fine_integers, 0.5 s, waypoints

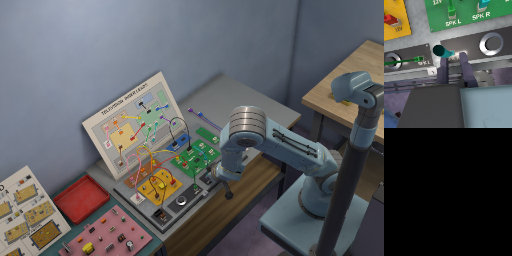R 443 194 60, 61 0 -79, 1 -100 0, 20. Base. Camera -267 877 1343, 53 -46 -71, -71 -70 -7
44293,19383,5987,-29739,-114,-10055,2026,0,0,0

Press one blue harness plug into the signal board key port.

41181,16964,10600,-30760,-280,-5997,2426,2,3,1
